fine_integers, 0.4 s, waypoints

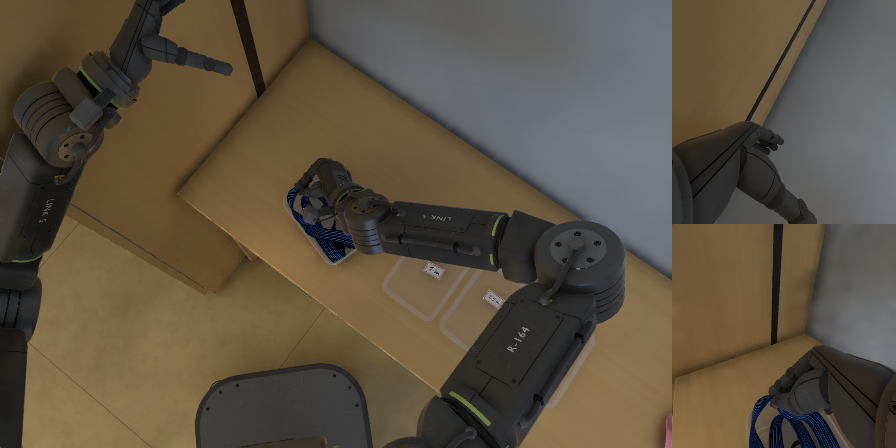R 511 -143 95, 11 57 -82, 98 -19 0, 0, tips 13 32 106, 21 38 104, 5 43 107, -9 36 47, -18 35 43. L 569 -82 504, -1 -99 -13, -90 6 -43, 81, tips 13 10 103, 18 -89 104, 3 -89 105, -11 -90 102, -24 -88 86. Camera 197 -155 1033, 25 -4 -97, -14 -99 0
51106,-14307,9496,-20589,-17093,-6578,0,1265,3194,10554,2130,3822,10420,523,4302,10670,-892,3582,4672,-1837,3500,4300,56881,-8232,50447,10217,-16499,14464,8060,1263,1028,10332,1775,-8898,10428,333,-8947,10526,-1057,-9014,10208,-2363,-8786,8575

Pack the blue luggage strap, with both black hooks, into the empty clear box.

50248,-15072,4683,-21616,-17868,-5115,0,1451,5550,9564,1719,3095,10146,402,3116,10015,-863,3569,4671,-1801,3497,4303,56929,-8241,50415,10211,-16499,14478,8060,1263,1028,10332,1775,-8898,10428,333,-8947,10526,-1057,-9014,10208,-2363,-8786,8575
